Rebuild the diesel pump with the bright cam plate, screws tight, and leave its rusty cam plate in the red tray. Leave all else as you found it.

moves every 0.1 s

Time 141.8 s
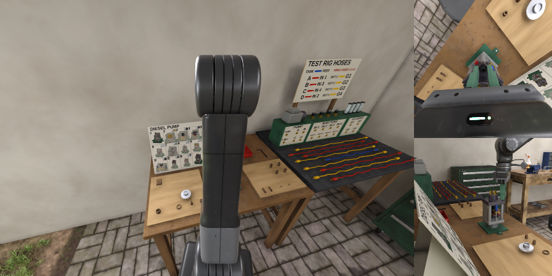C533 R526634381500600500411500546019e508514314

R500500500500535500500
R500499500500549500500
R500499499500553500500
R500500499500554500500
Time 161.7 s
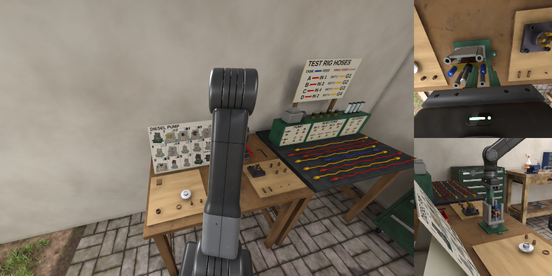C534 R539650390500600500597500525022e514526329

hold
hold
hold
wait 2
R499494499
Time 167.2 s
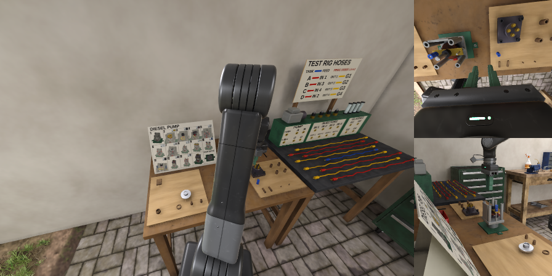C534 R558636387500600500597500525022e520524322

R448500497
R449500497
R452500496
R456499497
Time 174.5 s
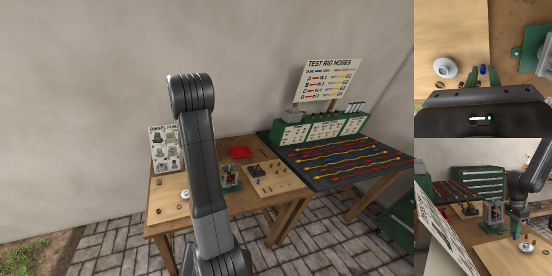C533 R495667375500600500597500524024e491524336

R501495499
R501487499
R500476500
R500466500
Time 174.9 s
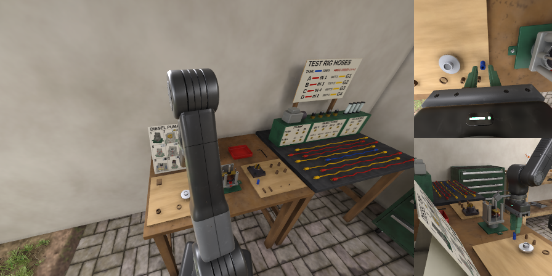C533 R495659375500600500597500524024e493521331

R500457499
R501451499500500500503
R505451501
R511455504
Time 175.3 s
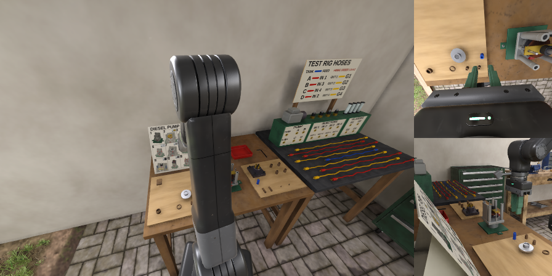C533 R496638376500600501597500524025e499513313

R521464509
R532475513499500500495
R540488518
R545496520
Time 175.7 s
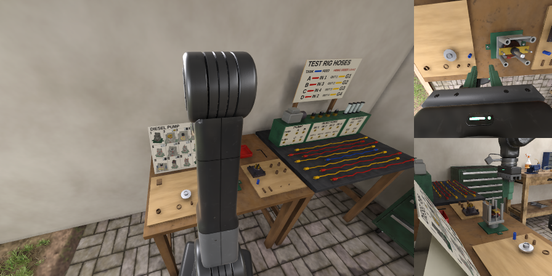C533 R511629382499600500597501524027e504512309

R544500519500500499506
R541500517
R534500514
R526500511
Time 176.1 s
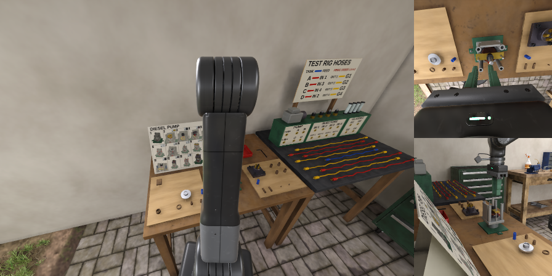C533 R528629389500600500597500524023e509514317

R517500507
R510500503
R505500501
R501500500
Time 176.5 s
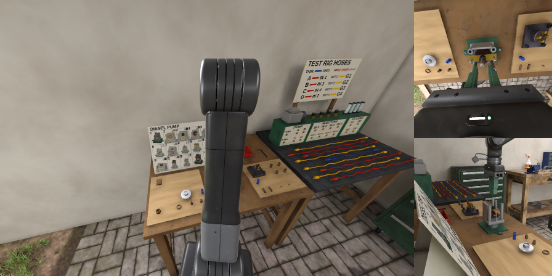C533 R532629391500600500597500524023e510515319

hold
hold
R500505499
R500512499
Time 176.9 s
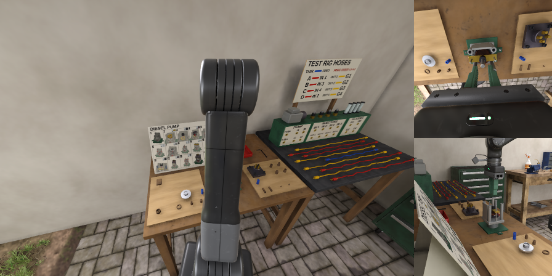C533 R532631391500600500597500524023e510515320

R500518499
R499521499
R499518499
R500511499
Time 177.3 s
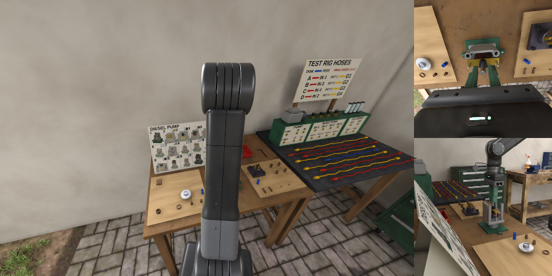C533 R532639390500600500597500524023e511517325

R500505499
hold
hold
R500499499500500500477
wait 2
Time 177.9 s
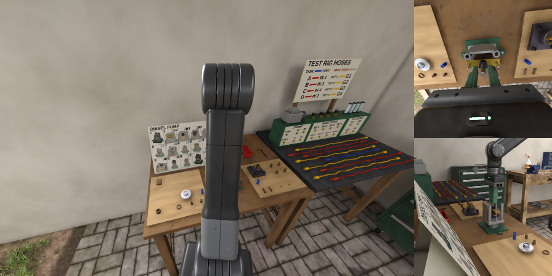C533 R532640391500600500597500524023e511518326

hold
hold
hold
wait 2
R500495499
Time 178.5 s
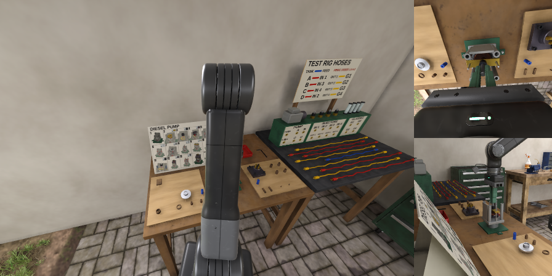C533 R532639390500600500597500524010e511518326

R500490499
R500483499
R500478499
R500476500
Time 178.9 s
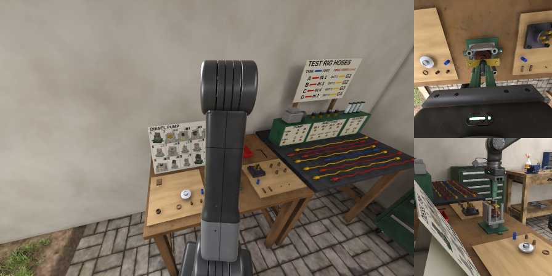C533 R532633390500600500597500524010e510516322

R500478499
R500484499
R500490499
hold
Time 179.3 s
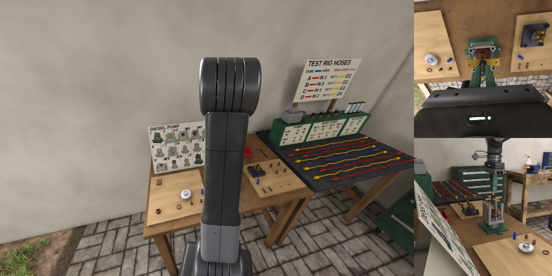C533 R532626391500600500597500524010e510515317

R500498499
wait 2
R494499500
R486499500
R475499500
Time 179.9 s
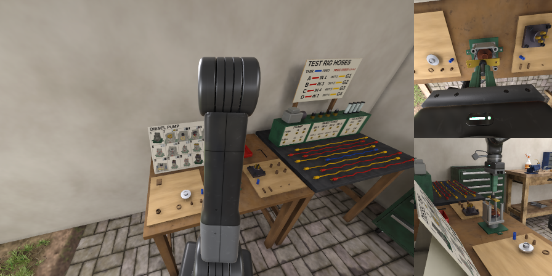C534 R528631388500600500597500525010e509520314

R465498500
R456498501
R450498501
R448498501
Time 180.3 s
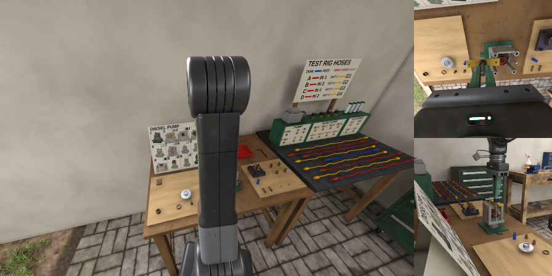C533 R510625392501600500597499524010e504514316

R448499501
R449502501
R452508501
R462520501
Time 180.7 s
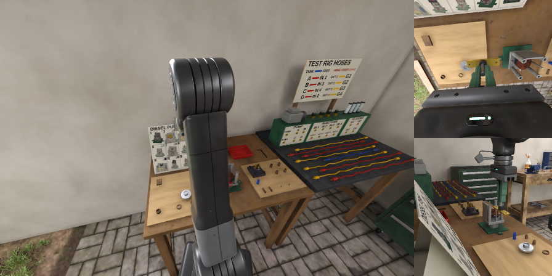C533 R488627392501600500597499524010e497515317

R473532501
R485541501
R494546500
R499542500
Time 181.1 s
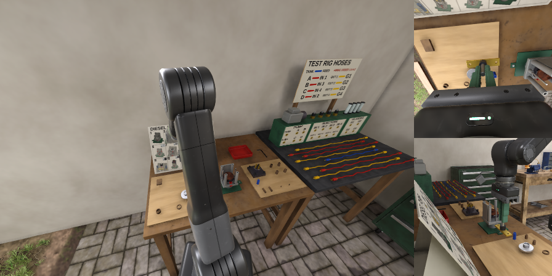C533 R480645393501600500597500524010e490520328

R501535499
R502526499
R501518499
R501511499
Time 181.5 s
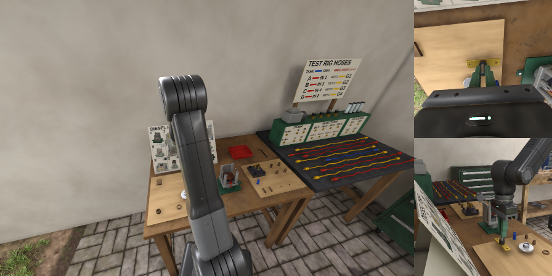C533 R480657393500600500597500524010e486525337

R501507498500500500514
R501504499
hold
hold
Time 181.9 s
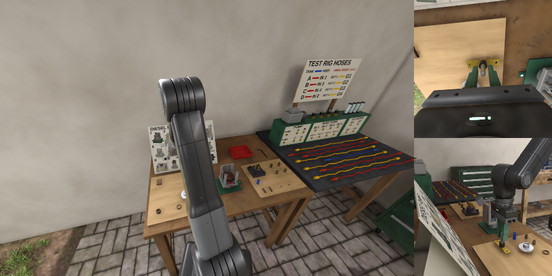C533 R480660393500600500597500524024e485526339

hold
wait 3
R500498499
R500493499
R501486499501500500505
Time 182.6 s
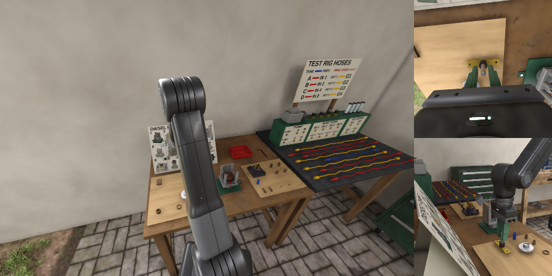C533 R480658393500600500597500524024e486526338

R501473499
R501462498
R503457498
R507458499
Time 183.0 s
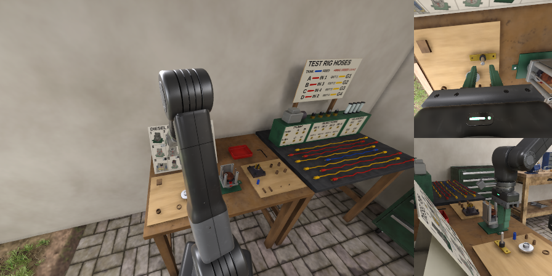C533 R480646393500600501597499524029e490520327

R518468499
R530480498
R542491498
R551497498499500500504
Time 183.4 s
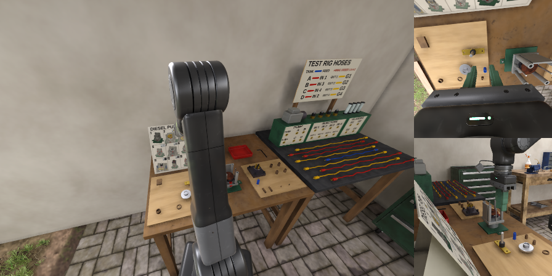C533 R490634393500600501597500524029e497516321

R554499497
R554500497
R551500497501500500497
R548500498
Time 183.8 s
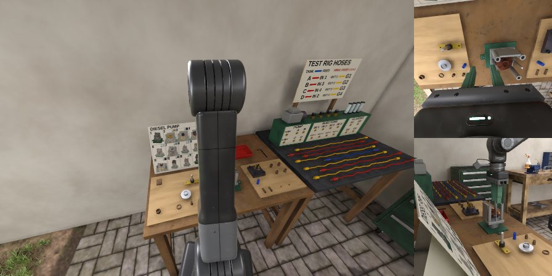C533 R513634392499600500597501524033e505516321

R541500498500500499500
R532500498
R521500498
R512500499
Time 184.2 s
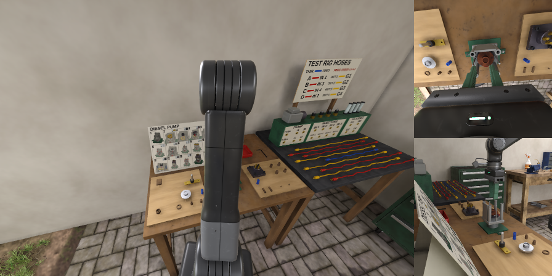C534 R529639388499600500597500525030e510522319

R505500499
hold
R500499499
hold
R500500499
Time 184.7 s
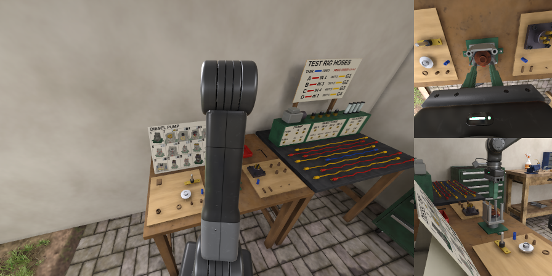C533 R532634391500600500597500524030e511516322

R499505499
R499511500
R500521500
R500529500
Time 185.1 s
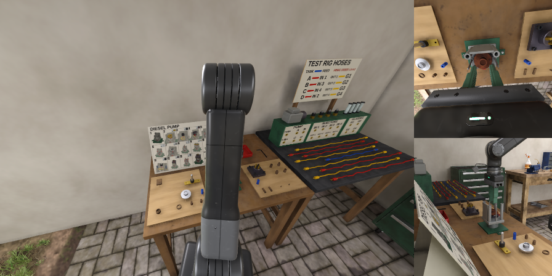C533 R532641391500600500597500524030e511518326

R500529500
R500525499
R500517499
R500510499
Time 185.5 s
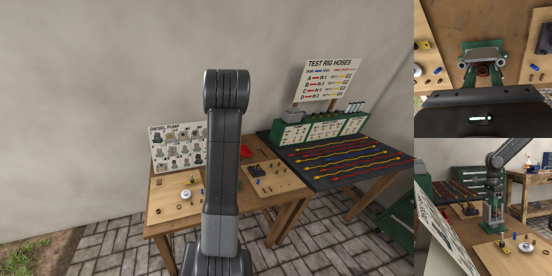C534 R531656388500600500597500525030e511527331

hold
hold
R500499499500500500470
hold
hold
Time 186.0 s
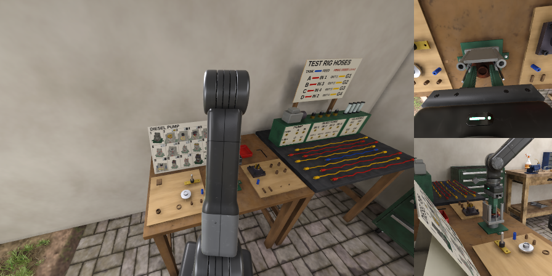C533 R532652391500600500597500524030e511522335

hold
hold
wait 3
R500496499
R500491499
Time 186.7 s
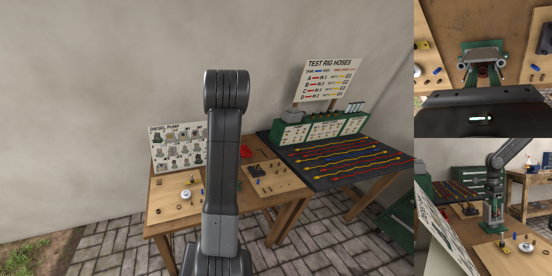C534 R531656388500600500597500525024e511527331

R500483499
R500478499
R499473499
R499472499
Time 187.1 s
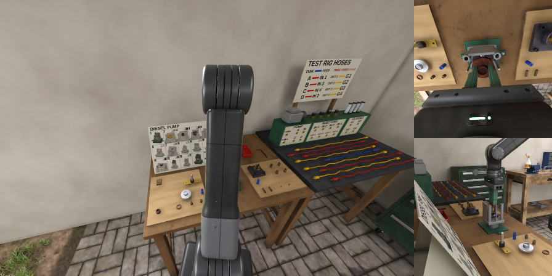C534 R531646388500600500597500525024e510524325

R500474499
R500478499
R500485499
R500491499
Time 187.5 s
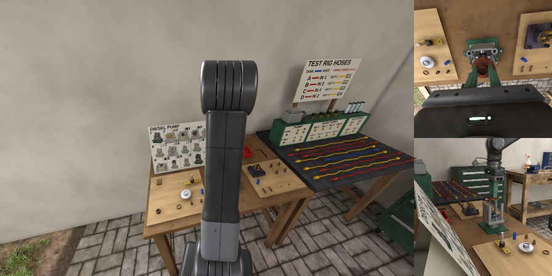C533 R532633391500600500597500524024e510516322

R500495500
hold
R500499499
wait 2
R504499503
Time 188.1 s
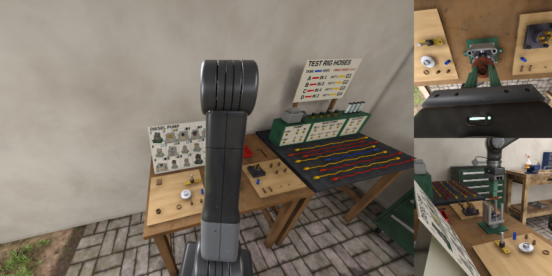C533 R532632391500600500597500524024e510516321

R509499508
R516499517
R523499525
R530499531
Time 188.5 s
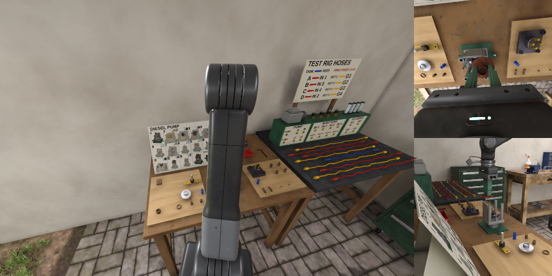C533 R539632398500600500597500524024e513519328

R534499535
R535500536
R534501537
R531503539
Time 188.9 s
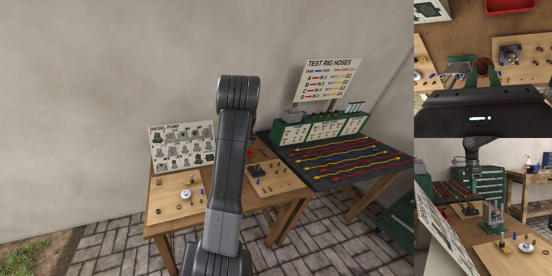C534 R553638412500600500597500525024e520532339

R527507541
R520512543
R515516544
R509520544
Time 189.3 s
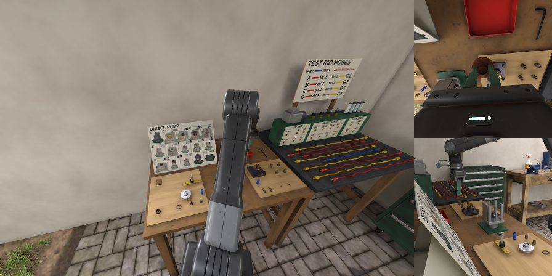C534 R562643431500600499597500525024e526546355

R503522543
R499523540
R497523536
R496519530
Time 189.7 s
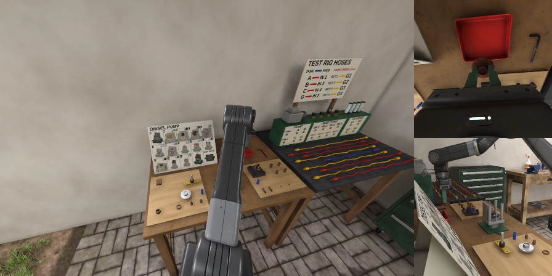C534 R563654449500600499597500525024e528564370

R497514523
R498509515
R498505509
hold
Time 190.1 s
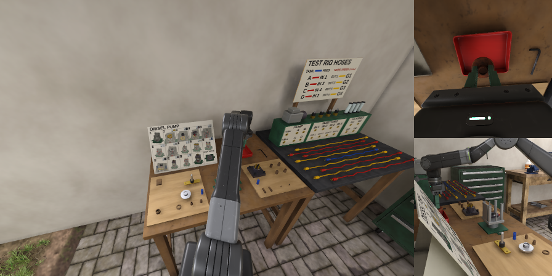C534 R562659457500600500597500525024e528573375

hold
R500499499
hold
hold
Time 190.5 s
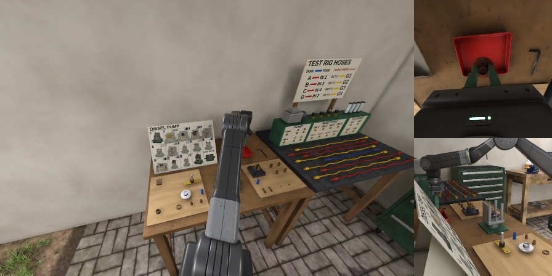C534 R562660457500600500597500525024e528573375

R500503501
R500508504
R499517505
R499522505
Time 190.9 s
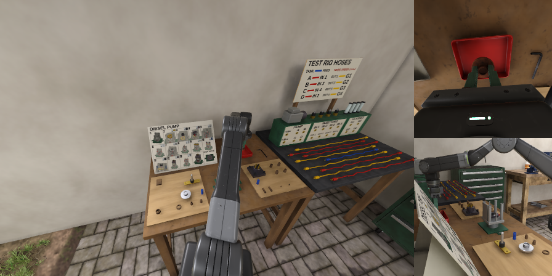C534 R563663459500600500597500525024e528577377

R500521503
R500515501
R500510499
R500507499500500500514
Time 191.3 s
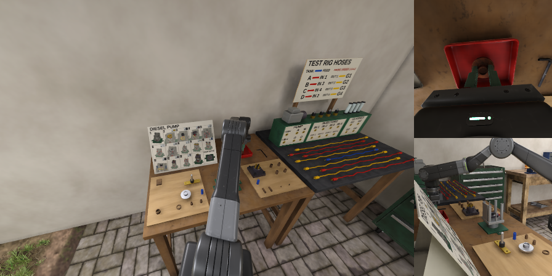C534 R562672460500600500597500525024e528582379

R500503499500500500508
hold
hold
hold
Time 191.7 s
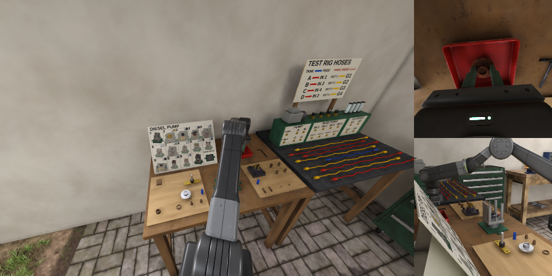C534 R563673460500600500597500525032e529583380

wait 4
R499498499
R499494498
R499487496
R497476491
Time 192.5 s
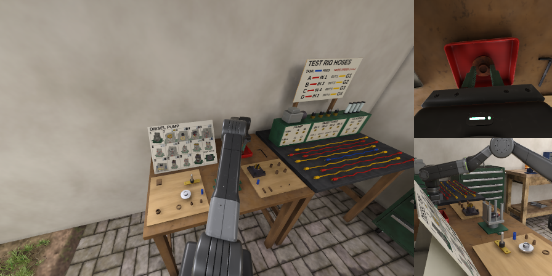C534 R562671460500600500597500525032e528581379

R495467484
R496464473
R500464464
R504466458
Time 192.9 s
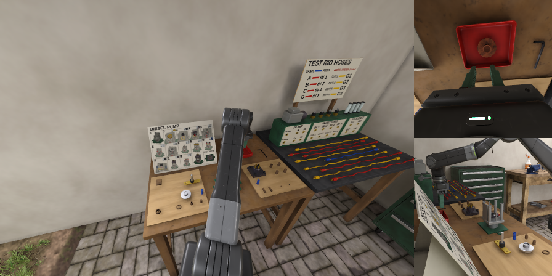C534 R561656449500600500597500525032e527563369

R505470456
R501474455
R494477454
R481482456
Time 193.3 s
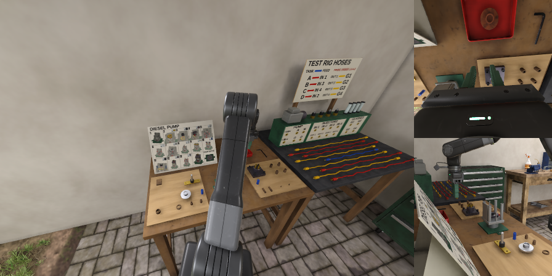C534 R562645432500600500597500525032e526545354

R469487460
R461493465
R457497469500500500504
R455499471
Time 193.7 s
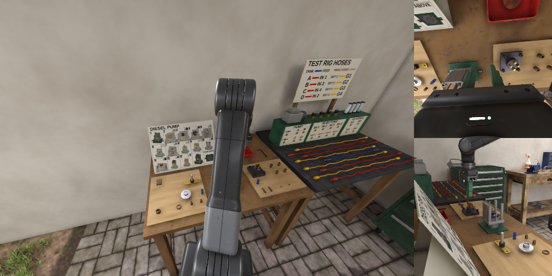C534 R548641415500600500597500525032e517533340

R454499472
R455500472
R455500472499500500497
R455499471
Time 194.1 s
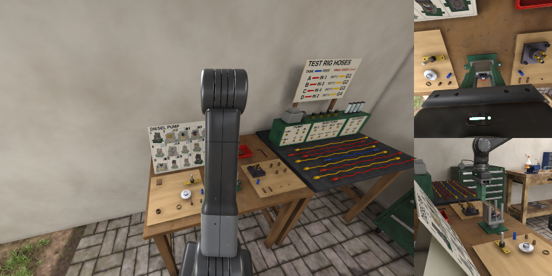C533 R527635404501600500597499524036e509520332

R455499471
R455499471
R455499472
R456500472
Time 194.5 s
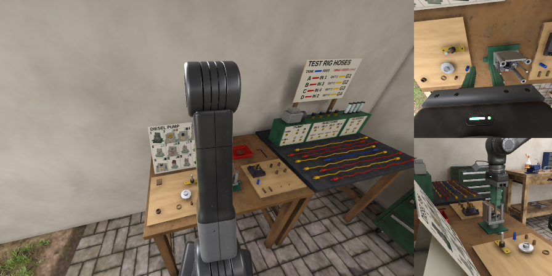C533 R509635393501600500597499524033e502516322

R456500472
R455500472
R456502472
R458509474500500501504
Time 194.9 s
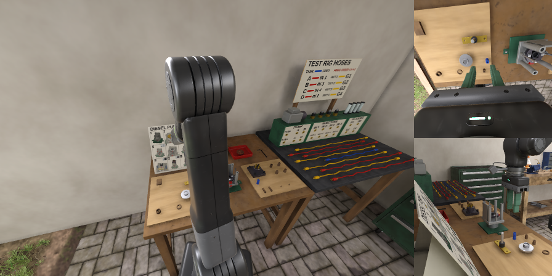C533 R487636380501600500597499524033e497514313

R462519476
R472530482
R482537489
R491536495500500501504
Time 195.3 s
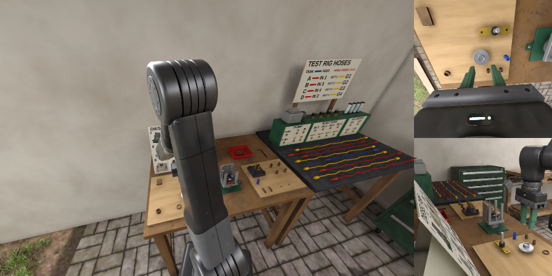C533 R475646372501600500597499524037e489516317

R497530498500500501497
R500520499
R501511499
R501504500
